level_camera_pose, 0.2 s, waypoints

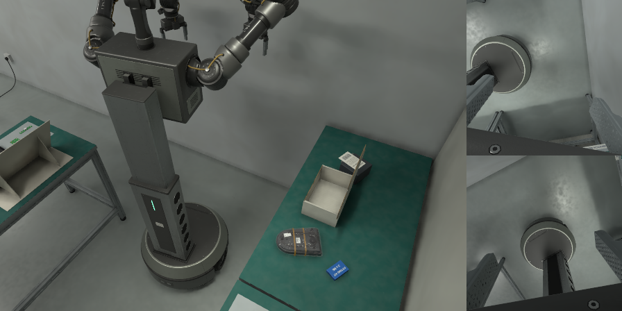R 83 807 1524, 0 100 0, 75 0 -66, 110. L -325 821 1661, 0 100 0, 83 0 56, 110. Base. Camera 2097, -2 71 70, 100 3 0
R521702631500600500575500434110 L419705665500600500583500556110 B500500500

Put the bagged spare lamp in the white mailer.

R521701630500600500575500434110 L418705665500600500583500556110 B502500492
